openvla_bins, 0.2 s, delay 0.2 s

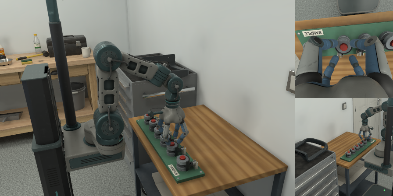R 110 179 1152, 3 92 39, 52 -35 78, 50, tips 0 -35 157, 35 0 157, 0 35 158, -35 0 158. Base. Camera 714, -3 -92 -39

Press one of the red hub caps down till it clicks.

128 128 128 128 128 128 72 128 132 128 124 128 128 128 123 128 133 128 128 128 128 128
